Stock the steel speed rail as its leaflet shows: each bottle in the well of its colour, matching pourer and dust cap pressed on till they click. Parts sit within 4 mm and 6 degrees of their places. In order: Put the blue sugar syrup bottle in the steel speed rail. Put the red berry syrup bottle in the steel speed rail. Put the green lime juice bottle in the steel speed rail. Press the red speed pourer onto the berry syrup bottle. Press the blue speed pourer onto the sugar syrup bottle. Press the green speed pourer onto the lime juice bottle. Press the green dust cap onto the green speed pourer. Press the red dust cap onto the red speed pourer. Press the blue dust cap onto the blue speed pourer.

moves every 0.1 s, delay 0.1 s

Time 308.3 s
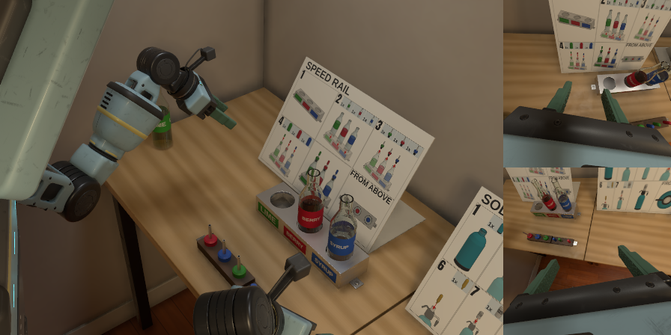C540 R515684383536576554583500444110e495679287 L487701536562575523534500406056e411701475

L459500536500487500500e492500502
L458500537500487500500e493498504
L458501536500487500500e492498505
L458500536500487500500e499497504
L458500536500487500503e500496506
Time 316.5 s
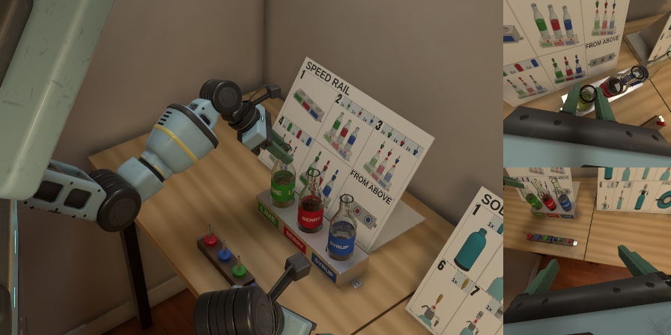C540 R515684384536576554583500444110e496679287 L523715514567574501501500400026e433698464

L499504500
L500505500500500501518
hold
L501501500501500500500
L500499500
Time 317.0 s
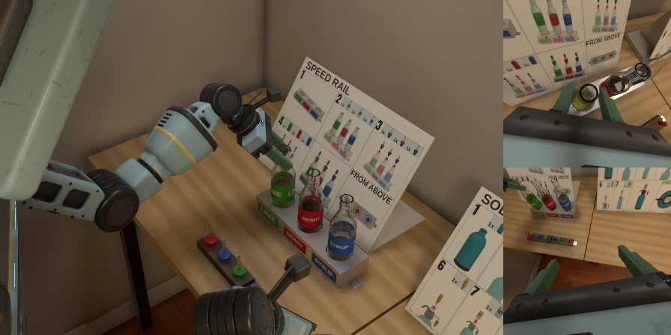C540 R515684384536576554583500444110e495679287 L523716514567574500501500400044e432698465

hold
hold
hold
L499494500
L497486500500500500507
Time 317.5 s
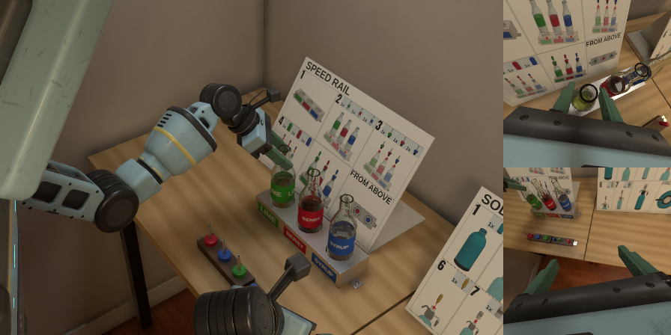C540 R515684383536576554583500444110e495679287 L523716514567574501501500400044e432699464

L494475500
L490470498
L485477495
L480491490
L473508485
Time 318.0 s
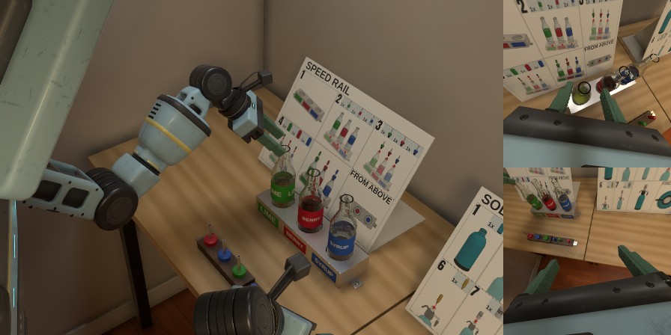C540 R515684383536576554583500444110e495679287 L517704513567574501501501400051e431698466

L468521481500500501500
L464528478e465526480
L463529476499501501500e462524478
L463530476e462522475
L462530477500500501500
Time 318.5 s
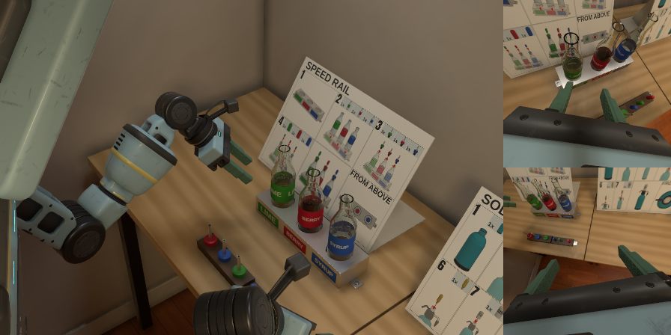C540 R515684383536576554583500444110e495679287 L498716502566575501501500400051e415711456

L462530477
L463529477500500501500
L465528479
L469524481500500501500
L478517486
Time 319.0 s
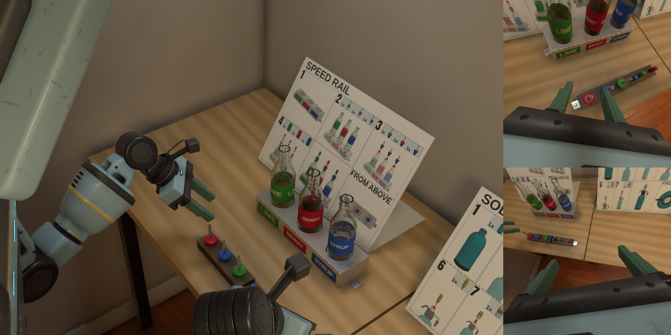C540 R515684383536576554583500444110e495679287 L478732490565576501502500400051e395719439

L487511492500500501500
L495506497
L499502499
hold
hold
hold
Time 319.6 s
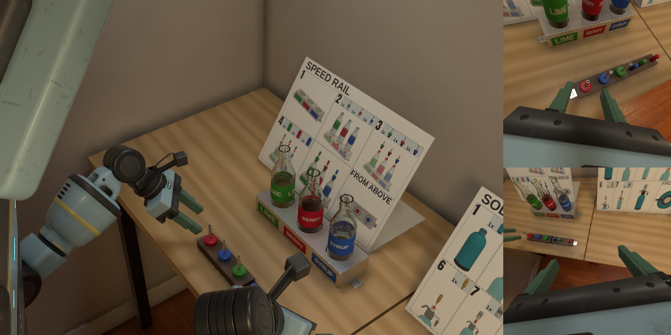C540 R515684383536576554583500444110e495679287 L473736486564576502502501400051e388720433

L502505500500500500497
L505512500500500500492
L510520500e502500499
L513525500e503500499
L511524500
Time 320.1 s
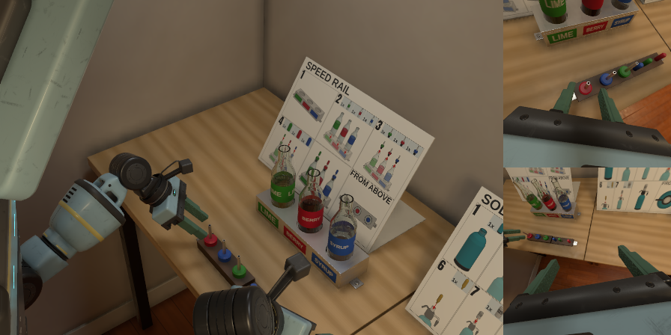C540 R515684383536576554583500444110e495679287 L476742486564576501502500400043e388720433

L508519499
L506514499
L505510500
L503505500
hold
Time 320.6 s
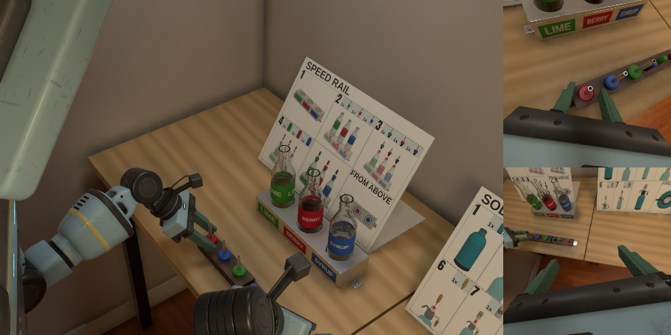C540 R515684383536576554583500444110e495679287 L480751486564576501502500400043e391720432

hold
L499500500500500500460
L500500500500500500460
L500500501500500500463
hold
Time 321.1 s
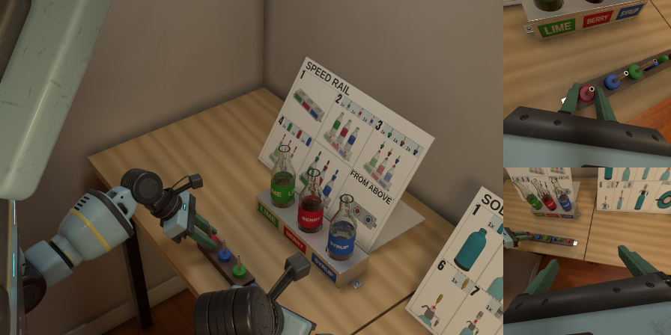C540 R515684384536576554583500444110e495679287 L480751486564576502502501400028e391720432

hold
hold
L500493500
L501485500
L503474500
L507465501
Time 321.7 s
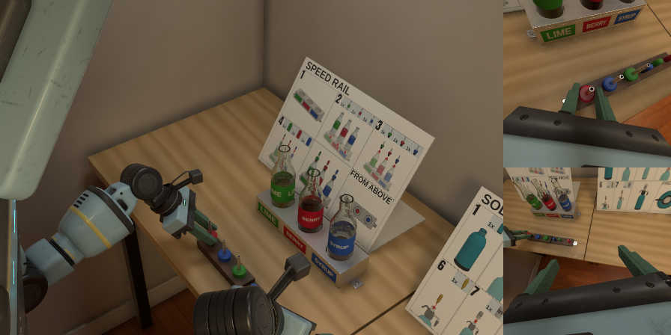C540 R515684383536576554583500444110e495679287 L480747486564576501502501400028e391720432

L519462504500502500500
L532464506499504500500
L539465507499505500500
L540465507500505500500e539487530
L540464508500505500500e539483529
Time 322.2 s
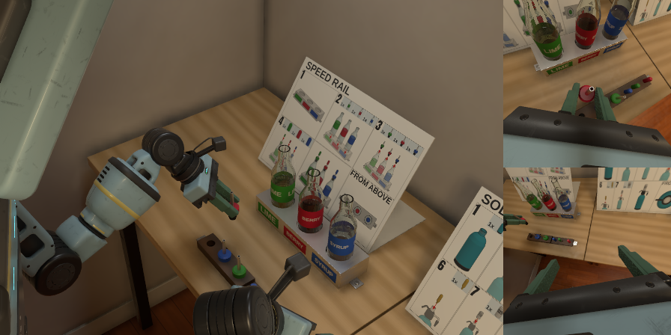C540 R515684384536576554583500444110e495679287 L495727489565576497496500400028e405717442

L540463508500504500500e541479526
L541463508500504500500
L540465507500504500500
L538466507500503500500
L533469507500502500500
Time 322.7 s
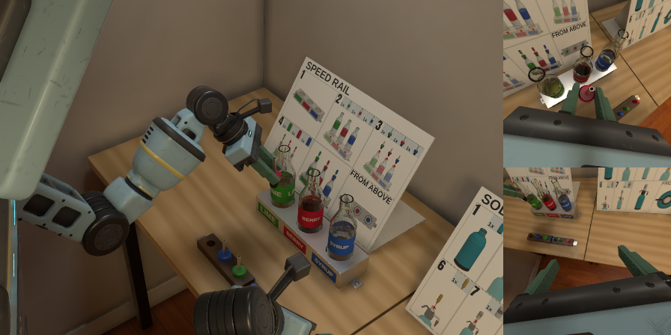C540 R515684383536576554583500444110e495679287 L517707493564577492488500401028e428705456

L524478505500502499500
L515487503
L507494501
hold
hold
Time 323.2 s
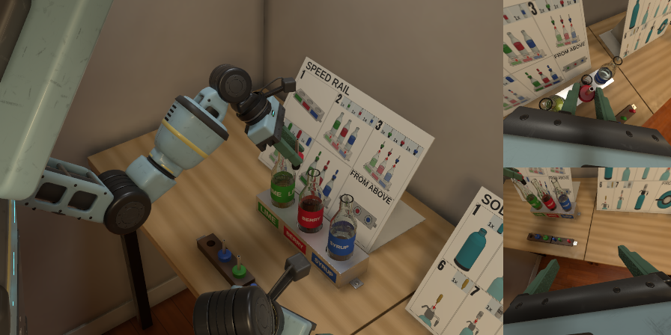C540 R515684383536576554583500444110e495679287 L527699495564576490485500401028e439696461

hold
hold
L507500499
L514500498
L519501497
L519502498
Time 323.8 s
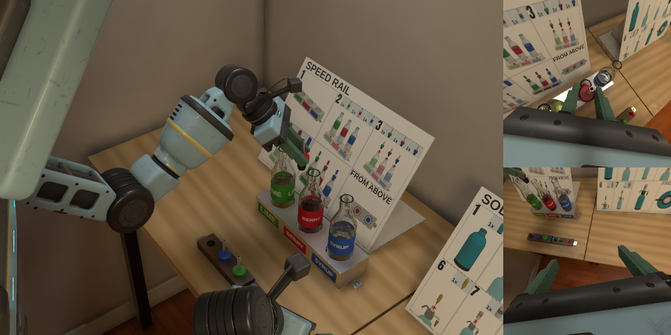C540 R515684383536576554583500444110e495679287 L531699494564576490485499401028e440694460

L514503498
L508504499
L503509500
L500511500
L499508500
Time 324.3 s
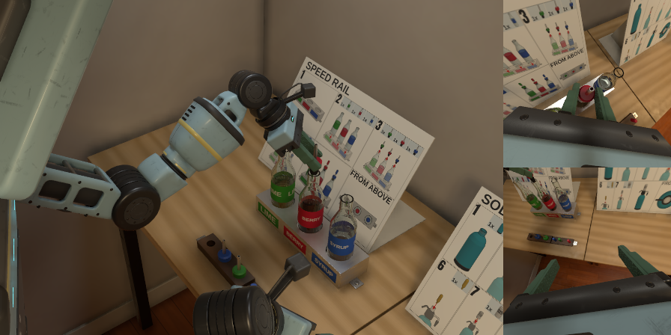C540 R515684383536576554583500444110e495679287 L536702493564576490485500401028e444692460

hold
hold
L500506500
L500511500
L500513500
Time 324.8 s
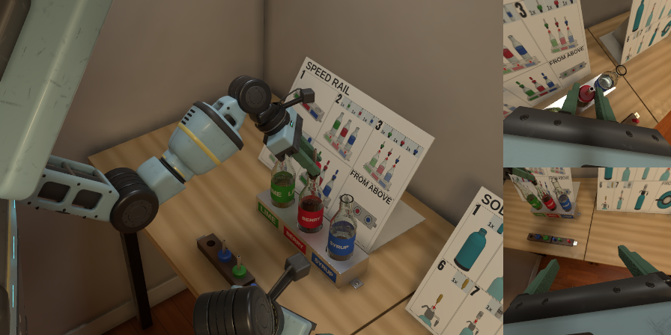C540 R515684383536576554583500444110e495679287 L536705493564576490485500401028e443693459

L500511500
L500513500
L500516500
L500516500
hold
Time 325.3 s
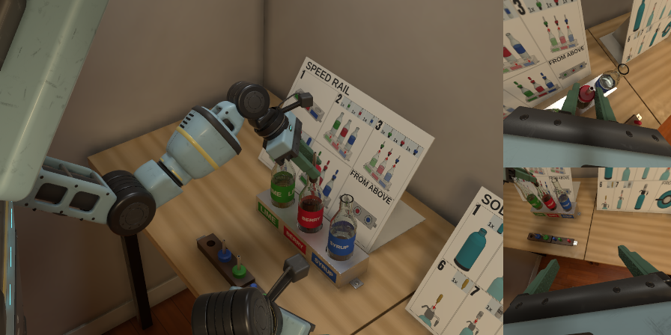C540 R515684383536576554583500444110e495679287 L536706493566575490485500401028e442694458

hold
hold
L500509500
L500503500
L500502500
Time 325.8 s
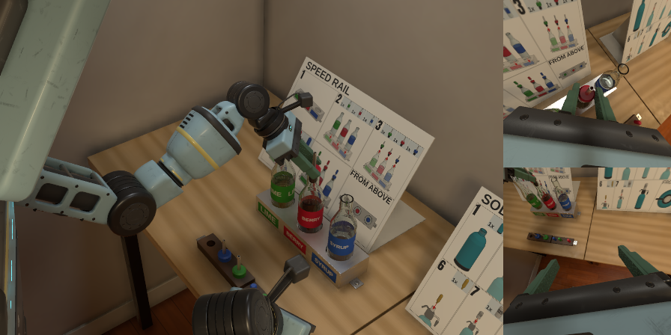C540 R515684383536577554583500444110e495679287 L536706493565575490485500401028e442694458

L500502500501500502514
hold
L500500500
hold
L499500500
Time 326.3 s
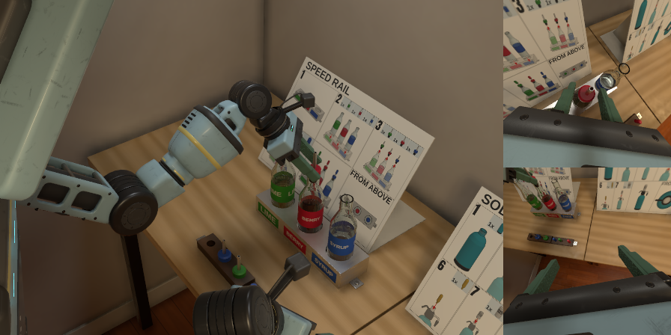C540 R515683383536576554583500444110e495679287 L536706493564576491485500401042e442694458

L494500501e494503504
L487499502
L475499502
L466500500500500500503
L461510495
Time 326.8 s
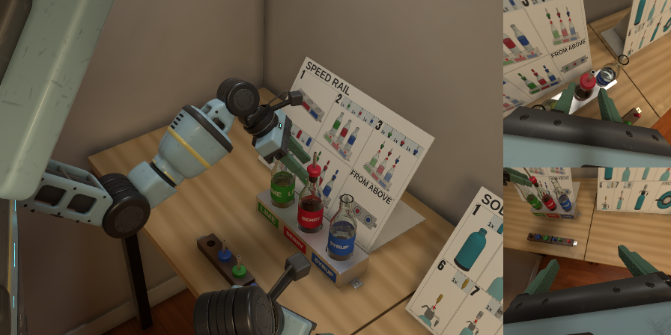C540 R515683384536576554583500444110e495679287 L528706494564577491486501401042e438697459

L460520488
L460526484499500500500
L461528482
L462529481500499500500
L462529482500499500503e458520477
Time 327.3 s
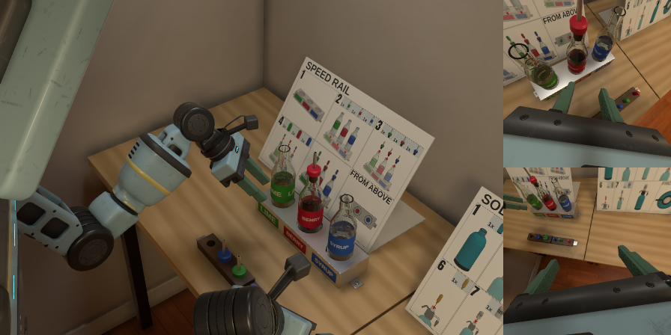C540 R515684383536576554583500444110e495679287 L507717487564576491486500401045e420711451

L462529482e457517477
L462528482e459513475
L465526483e462510475
L470522486500499500500e467506478
L479517490
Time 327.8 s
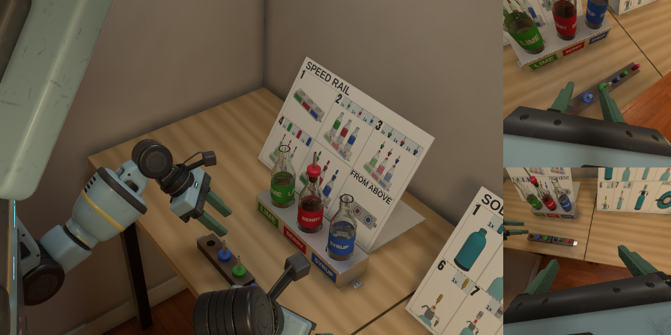C540 R515684383536576554583500444110e495679287 L486732478564576492488500401048e398719438

L487510494
L494505497
hold
hold
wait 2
L503506500
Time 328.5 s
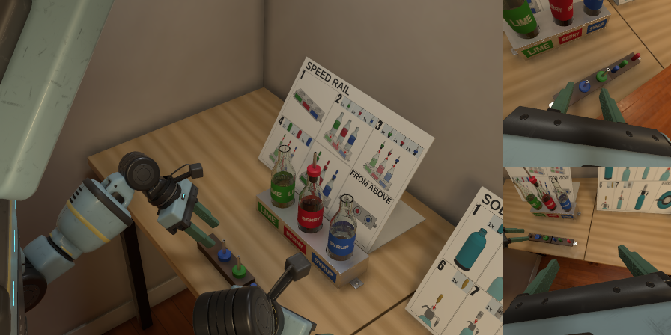C540 R515684383536576554583500444110e495679287 L481735475564576492488500401048e391720433

L506513500500500500495
L509521499
L512526499
L511525499
L508519499
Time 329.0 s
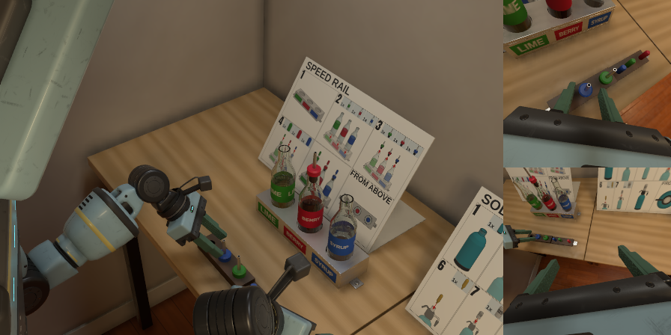C540 R515684383536576554583500444110e495679287 L486745475564576492488500401043e392720432

L506514500
L505510500
L502506500
hold
hold
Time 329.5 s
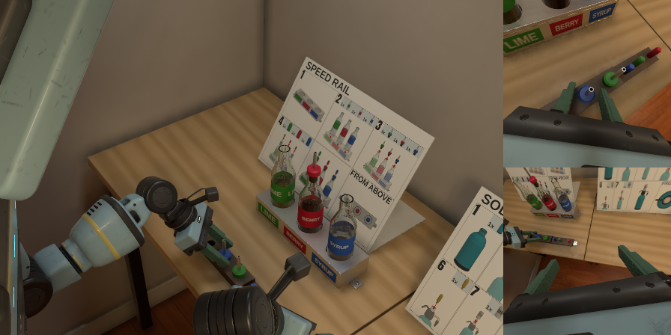C540 R515684383536576554583500444110e495679287 L488751475564576492488500401043e394720431

L500500500500500500460
L500500500500500500460
L500500500500500500460
L500500500500500500471
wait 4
L500494500
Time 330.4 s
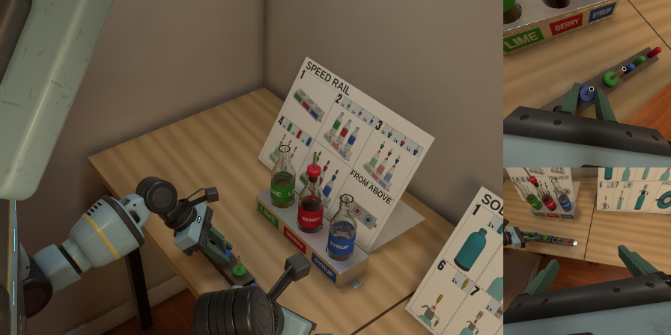C540 R515684383536576554583500444110e495679287 L488751475564576492488500401028e394720431

L500487500
L502476500
L505468500
L516467500500501500500
L528468500500502500500e528495517
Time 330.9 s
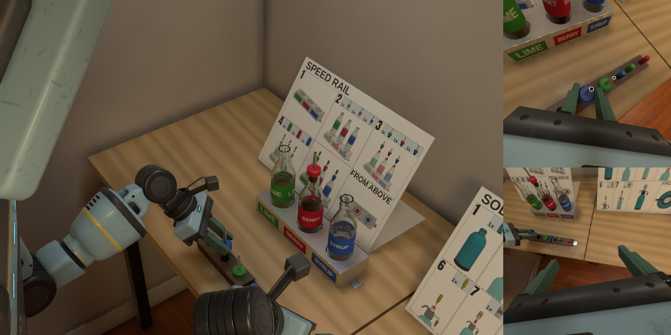C540 R515684383536576554583500444110e495679287 L489741475564576493488500401028e396720432

L536469500500502500500e535492519
L539469500500502500500e539490518
L540469500500502500500
L540468500500502500500
L540468500500502500500
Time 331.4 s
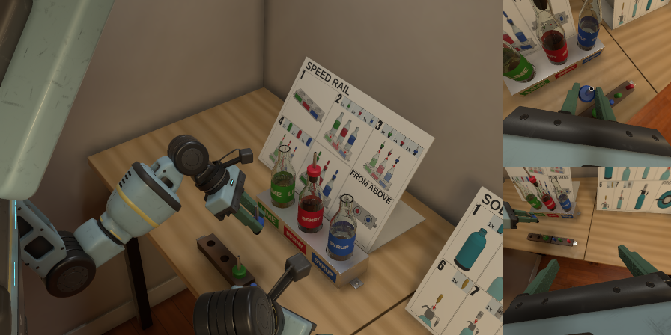C540 R515684383536576553583500444110e496679287 L508724475564576490484500401028e416715441

L541469500500502500500
L540469500
L540468500
L536471500500501500500
L531475500
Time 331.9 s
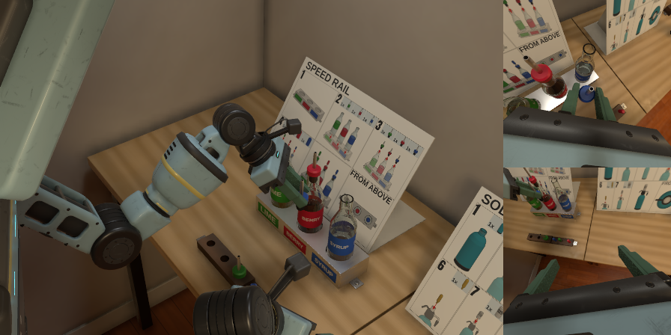C540 R515684383536576554583500444110e496679287 L530707475563576488482500402028e438703447

L523482501
L514488500500500499500
L506495500
hold
L500500500
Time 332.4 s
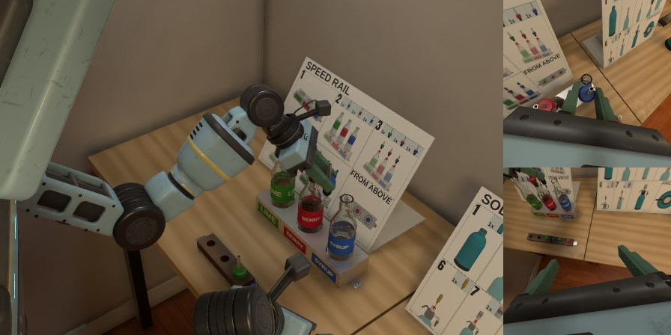C540 R515684383536576554583500444110e496679287 L541698475564576487480500402028e447694449

hold
hold
L508500499
L515500498
L519501497
L520502497
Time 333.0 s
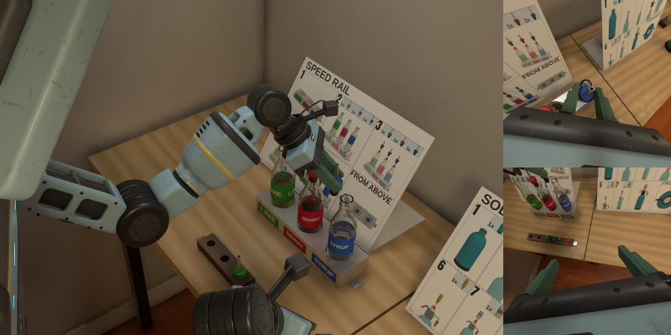C540 R515684383536576554583500444110e496679287 L546698474564576487480500402028e449692449

L515503497
L508505499
L503509500
L501511500
L500508500
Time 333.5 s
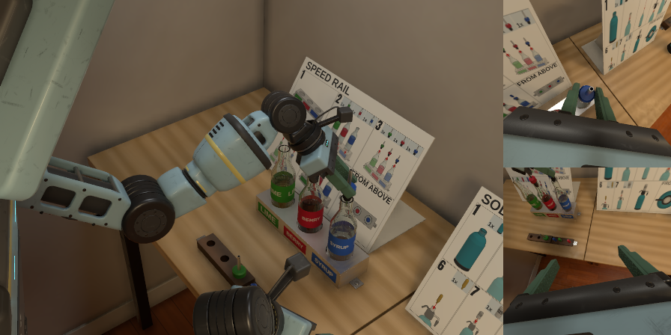C540 R515684383536576554583500444110e496679287 L551702473564576487480500402028e453689449

hold
hold
L500506500e497501503
L500512500
L499513501
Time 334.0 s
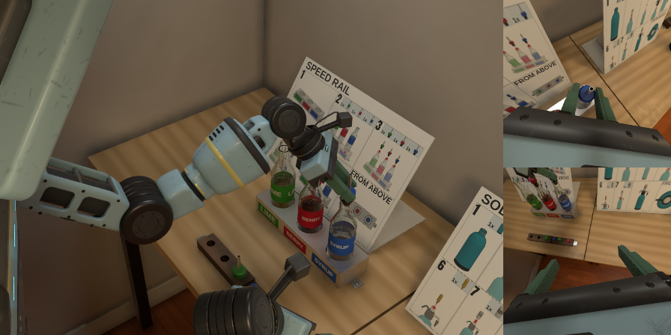C540 R515684383536576554583500444110e495679287 L551705473564576488480500402028e452690449

L500511500
L500513500
L500516500
L500516500
hold
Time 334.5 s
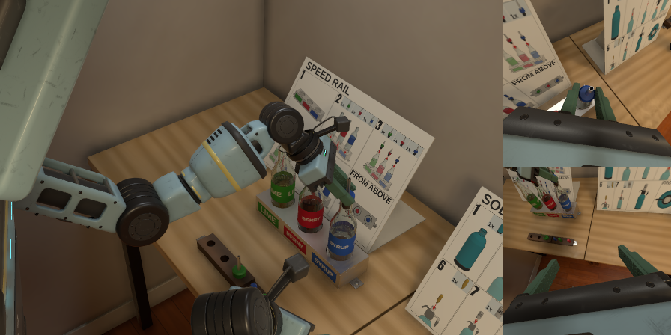C540 R515684383536576554583500444110e495679287 L551706473565575488480501402028e450691449

hold
hold
L500509500
L500503500
L500502500
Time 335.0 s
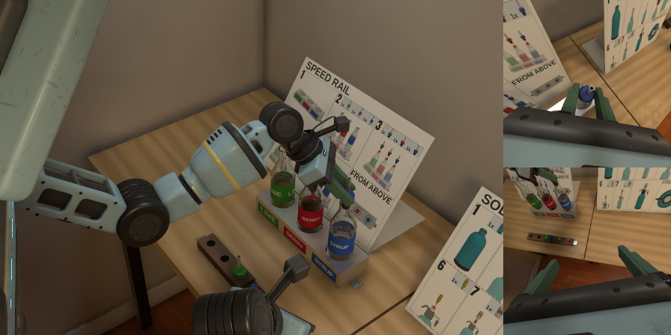C540 R515684383536577554583500444110e495679287 L551706473565575487480501402028e450691449

L500502500500500502514
hold
hold
hold
L499499501500500500500
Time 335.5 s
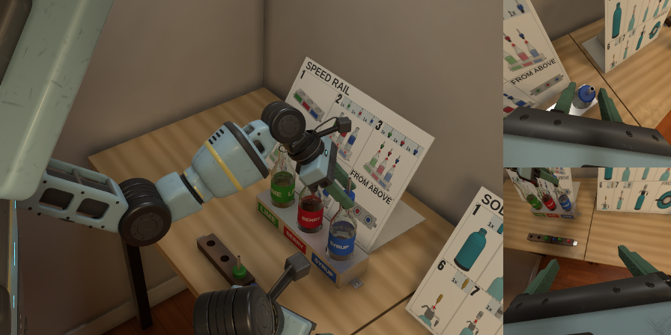C540 R515683383536576554583500444110e496679287 L551707473564576487480500402042e451691449

L494499501
L486499502
L474500503
L464502504500500500503
L458510499500501500500
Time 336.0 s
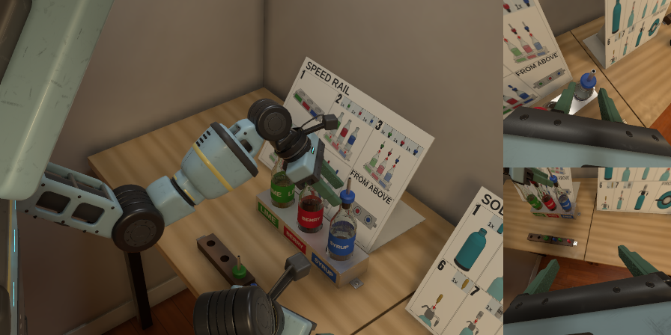C540 R515684383536576554583500444110e495679287 L543706474564576488481500402042e447694448

L455520494e464530494
L455527491500502501500
L456528490
L456528490499502501500
L456529490499502501503
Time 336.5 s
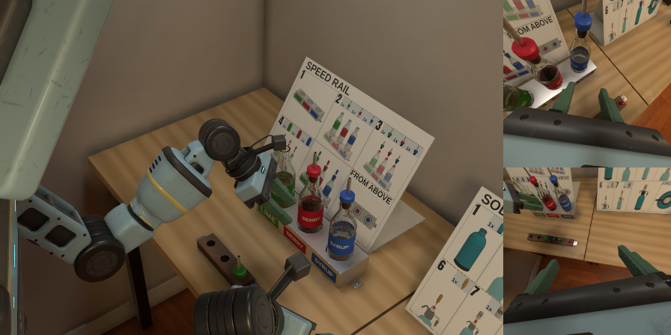C540 R515683383536576554583500444110e495679287 L519717471563576487479500402045e428710444

L456528490
L457528489500501500500e454515485
L460526491
L465522493500501501500
L475516494
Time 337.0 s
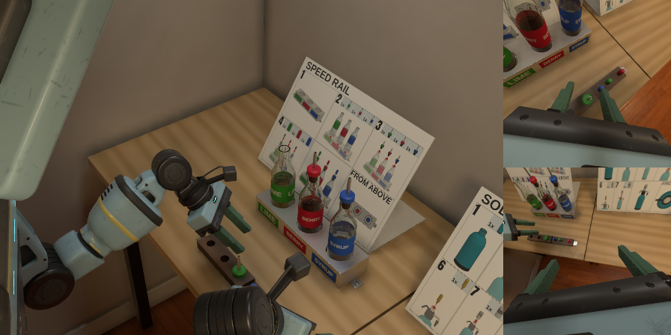C540 R515684383536576554583500444110e495679287 L496732466563576485477500403048e404719436

L485510496500501500500
L493506498
hold
hold
hold
hold
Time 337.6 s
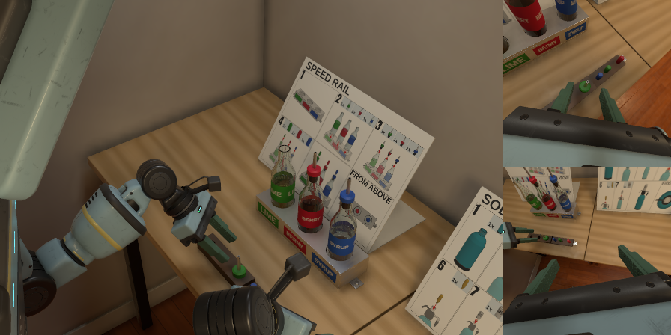C540 R515684383536576554583500444110e495679287 L490735465563576484476500403048e396720432

L502505499
L505512499500500500495
L509521498
L512527497
L511525498
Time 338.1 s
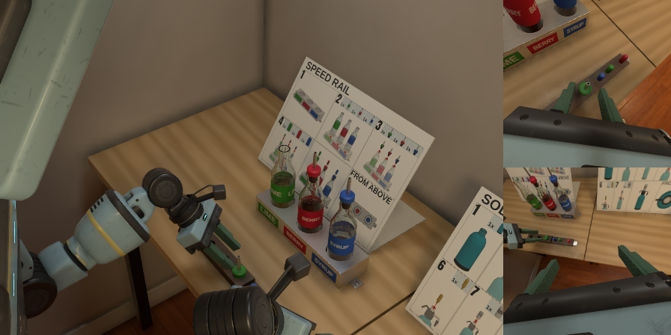C540 R515684383536576554583500444110e495679287 L493742464562576484476500403043e397720431

L508519499
L506514498
L504511498
L502506499
hold
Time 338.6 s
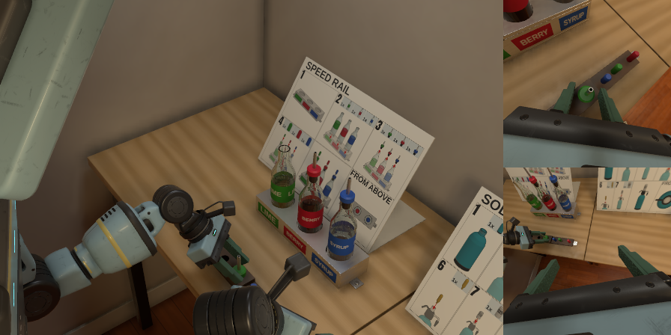C540 R515684383536576554583500444110e495679287 L496751463563576484476500403043e399720430

hold
L500500500500500500460
L500500500500500500460
L500500500500500500464
hold
hold
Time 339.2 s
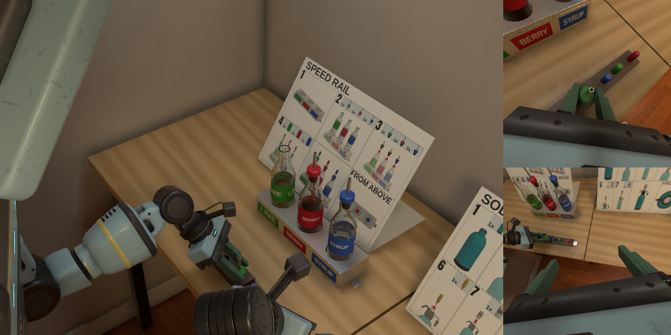C540 R515684383536576554583500444110e495679287 L497751463563576484476500403028e399720430

hold
L500494500
L500487500
L500477502
L502468505e507498510
L505466516500498500500e513497517
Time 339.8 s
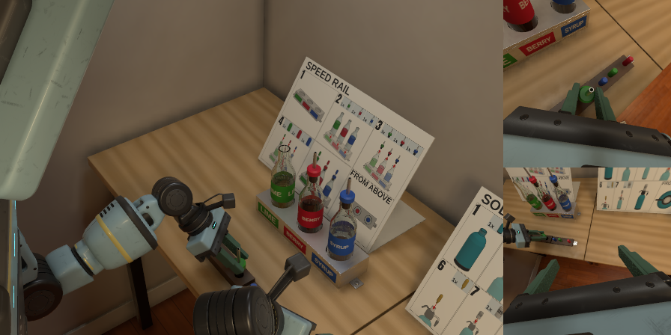C540 R515684383536576554583500444110e495679287 L497743463563576485476500403028e400720430

L508468527500495500500e519495520
L511469535500493500500e523493524
L513468538500493500500
L512469539500494500500
L511468540500494500500
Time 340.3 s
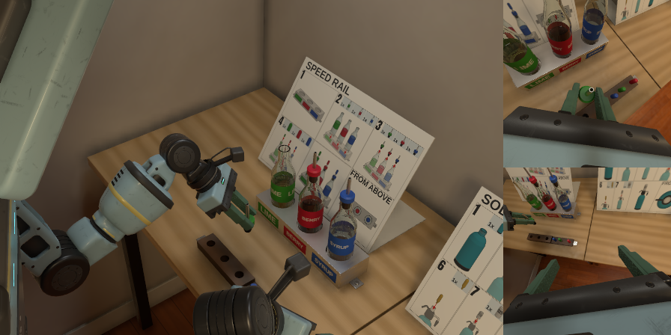C540 R515684383536576554583500444110e495679287 L502726480564576491486500401028e410716442

L512468540500494500500
L512468539500494500500
L512468539500495500500
L511469539501495500500
L510471536501495500500
